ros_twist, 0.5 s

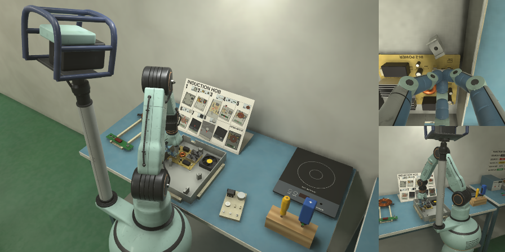R 359 185 51, 0 0 -100, 50 87 0, 0, tips 0 -6 147, 7 4 147, -6 4 147. Base. Camera -524 -570 1201, 62 45 -64, 56 -83 -4

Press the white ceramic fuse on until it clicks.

twist: {linear: {x: -0.001, y: 0.000, z: -0.026}, angular: {x: 0.00, y: 0.00, z: 0.00}}
gripper: {position: 0.042}
thumb: {thumb_x: 0.000, thumb_y: 0.055, thumb_z: -0.045}
index: {index_x: -0.062, index_y: -0.036, index_z: -0.068}
middle: {middle_x: 0.062, middle_y: -0.038, middle_z: -0.071}
cmd_vel: {linear: {x: 0.000, y: 0.000}, angular: {z: 0.000}}
